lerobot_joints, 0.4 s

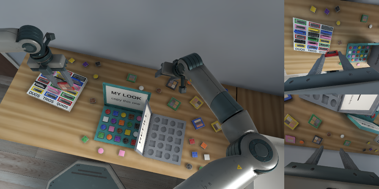R joints 85 57 -95 91 -92 61 -148, 698 -363 162, 27 21 -94, -7 98 20, 70. L joints 90 31 -96 103 98 -79 77, 565 84 197, -12 -14 -98, 12 -98 13, 57. Torso joints 711. Camera 251 -254 978, 38 -2 -93, 14 -99 7
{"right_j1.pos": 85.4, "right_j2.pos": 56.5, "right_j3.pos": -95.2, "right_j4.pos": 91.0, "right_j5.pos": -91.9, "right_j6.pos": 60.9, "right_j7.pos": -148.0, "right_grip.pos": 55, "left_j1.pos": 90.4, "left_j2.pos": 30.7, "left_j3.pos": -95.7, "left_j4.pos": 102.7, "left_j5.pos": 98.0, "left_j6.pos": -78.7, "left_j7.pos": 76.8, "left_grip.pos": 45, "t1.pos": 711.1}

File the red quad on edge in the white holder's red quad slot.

{"right_j1.pos": 81.3, "right_j2.pos": 47.1, "right_j3.pos": -99.0, "right_j4.pos": 71.0, "right_j5.pos": -93.7, "right_j6.pos": 64.6, "right_j7.pos": -140.2, "right_grip.pos": 55, "left_j1.pos": 88.6, "left_j2.pos": 32.5, "left_j3.pos": -101.2, "left_j4.pos": 111.3, "left_j5.pos": 86.1, "left_j6.pos": -77.6, "left_j7.pos": 69.9, "left_grip.pos": 40, "t1.pos": 712.5}
